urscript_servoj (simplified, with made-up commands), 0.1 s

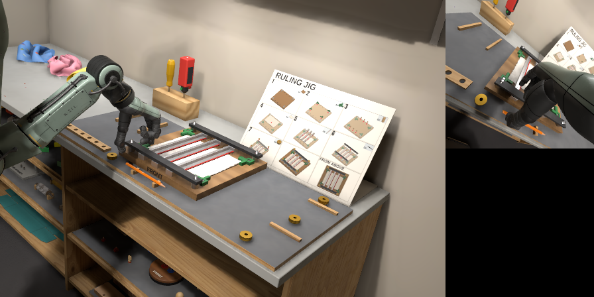R joints 12 -14 140 6 -90 -8, 433 -36 843, 0 -1 -100, 100 -4 0, 61, tips 23 8 147, 24 110 150, 6 65 130, -13 48 79. Torso joints 591. Base. Camera -349 -937 1406, 72 55 -42, 64 -75 12
servoj([0.2103, -0.2473, 2.4508, 0.0982, -1.5641, -0.1421])
rq_move(121)
set_thumb([0.023, 0.008, 0.147])
set_index([0.024, 0.110, 0.150])
set_middle([0.006, 0.065, 0.130])
set_ring([-0.013, 0.048, 0.079])
set_torso([0.591])
set_base([0.000, 0.000, 0.0000])

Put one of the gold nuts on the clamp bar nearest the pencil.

rq_move(2)
set_thumb([0.020, -0.013, 0.148])
set_index([0.030, 0.125, 0.150])
set_middle([0.008, 0.119, 0.150])
set_base([0.000, 0.000, 0.0001])
